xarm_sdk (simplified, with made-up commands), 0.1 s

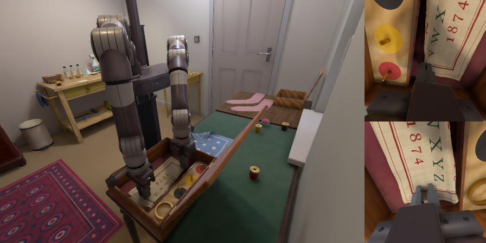R 349 -418 765, -1 1 -100, 100 0 -1, 14. L 389 -227 776, 0 0 -100, -100 0 0, 2. Base. Camera 728 -639 1269, -56 69 -47, 80 60 -6
right.set_servo_cartesian([349.0, -417.6, 765.4, -179.4, -0.6, 89.8])
right.set_gripper_position(129)
left.set_servo_cartesian([388.5, -227.3, 775.6, 179.9, 0.0, -90.0])
left.set_gripper_position(22)
base.move(0.0, 0.0, 0.0)

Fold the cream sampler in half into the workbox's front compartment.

right.set_servo_cartesian([348.9, -417.7, 761.3, -179.6, -0.5, 89.8])
left.set_servo_cartesian([388.3, -227.4, 775.6, 179.9, 0.0, -90.0])
left.set_gripper_position(39)
base.move(0.0, 0.1, 0.0)
